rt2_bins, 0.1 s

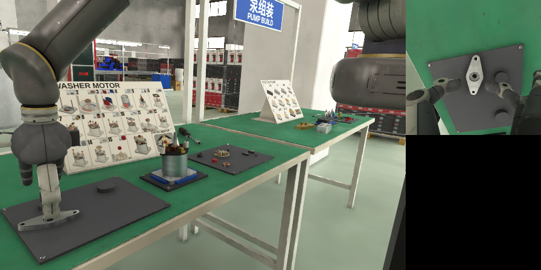R 658 342 40, 1 0 -100, 84 -54 0, 46, tips 0 -36 158, 30 124 157, 0 34 160, -30 125 157. Base. Camera 184 688 328, 37 -90 -24, -92 -39 5

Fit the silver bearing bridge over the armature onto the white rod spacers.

0 129 127 125 128 128 128 178 128 128 128 128 128 128 128 128 128 128 128 128 128 128 128
